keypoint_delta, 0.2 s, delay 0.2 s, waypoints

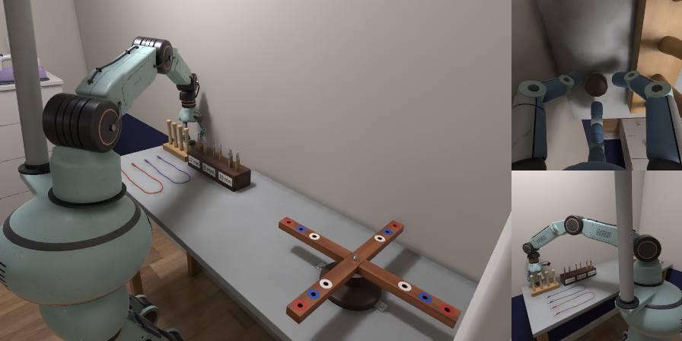R -268 535 1372, 2 100 1, -99 2 -14, 46, tips 0 -31 146, 27 16 146, -27 16 146. Base. Camera 575, 1 44 90, 100 -3 0

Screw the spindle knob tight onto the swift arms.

R499512499470500498534500507t500517496i481489494m518489494 B500500500
